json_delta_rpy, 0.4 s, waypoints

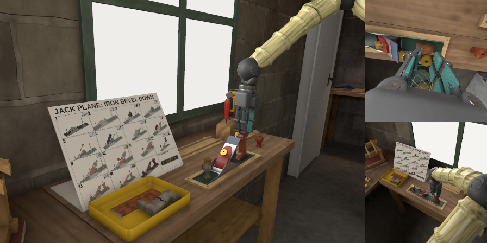R 706 -397 136, 0 0 -100, -62 -78 0, 30. Base. Camera 773 658 426, 17 -95 -26, -98 -18 3

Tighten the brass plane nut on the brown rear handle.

{"arm": {"position": {"x": -0.4, "y": 0.7, "z": -0.9}, "rotation": {"roll": 0.1, "pitch": 0.0, "yaw": 40.4}, "grip": 0.11}}
